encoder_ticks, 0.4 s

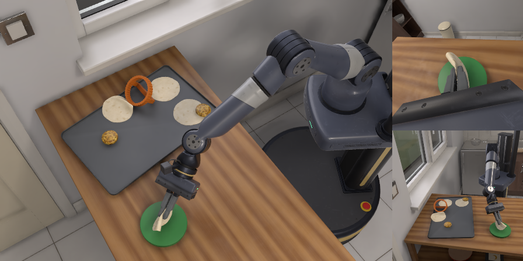R joints -27 61 59 70 25 94, 678 417 63, 45 68 -58, 84 -55 1, 3. Torso joints 491. Camera 610 881 1191, -3 -55 -84, -100 6 0
1739,2744,2717,2841,2332,3112,3,491

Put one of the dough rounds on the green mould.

1733,2778,2699,2874,2323,3079,0,491
